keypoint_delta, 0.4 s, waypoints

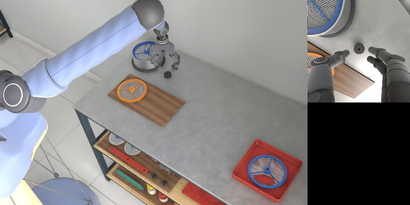R -101 1387 1439, 0 100 0, 100 0 -7, 51, tips 0 -37 176, 15 36 178, -15 36 178. Base. Camera 1458, -9 75 65, 99 12 0

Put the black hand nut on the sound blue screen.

R500525501504500498495500500t500500501i500499500m500500501 B500500500
